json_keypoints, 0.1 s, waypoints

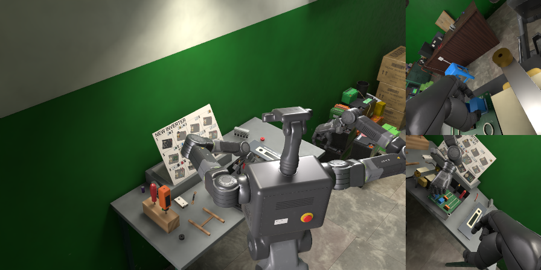R 372 -352 270, 0 0 -100, 71 71 0, 23, tips 15 21 124, 15 73 126, 7 43 74, -10 40 66, -21 40 59. L 385 -58 59, 12 -10 -99, 64 77 0, 10, tips 14 -31 123, 15 -68 125, 7 -45 62, -10 -43 56, -22 -42 51. Base. Camera -972 499 1375, 80 -16 -57, -20 -98 -1
{"right": {"points": [371.2, -351.2, 390.3, 356.7, -366.6, 270.3, 386.7, -336.5, 270.3], "thumb": [14.9, 20.8, 124.3], "index": [15.3, 73.1, 125.5], "middle": [6.5, 43.5, 74.1], "ring": [-9.6, 40.3, 66.3], "little": [-21.3, 39.5, 59.1]}, "left": {"points": [371.3, -45.7, 177.8, 394.9, -46.4, 59.2, 375.9, -69.4, 59.3], "thumb": [14.2, -31.4, 123.1], "index": [15.1, -67.5, 125.3], "middle": [6.8, -44.9, 62.5], "ring": [-9.9, -42.9, 55.8], "little": [-21.8, -41.6, 50.8]}, "base": [0.0, 0.0, 0.000]}

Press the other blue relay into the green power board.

{"right": {"points": [371.9, -351.6, 389.9, 357.6, -367.2, 269.9, 387.3, -336.6, 269.9], "thumb": [14.7, 21.2, 124.0], "index": [14.8, 72.7, 125.5], "middle": [6.5, 43.5, 74.2], "ring": [-9.6, 40.3, 65.9], "little": [-20.7, 39.3, 58.5]}, "left": {"points": [371.0, -44.4, 170.2, 391.4, -48.4, 51.6, 378.7, -63.8, 51.6], "thumb": [20.6, -71.2, 102.0], "index": [23.9, -21.6, 100.2], "middle": [6.8, -45.0, 62.4], "ring": [-10.4, -42.5, 55.9], "little": [-21.2, -40.8, 51.6]}, "base": [0.1, -0.2, -0.001]}
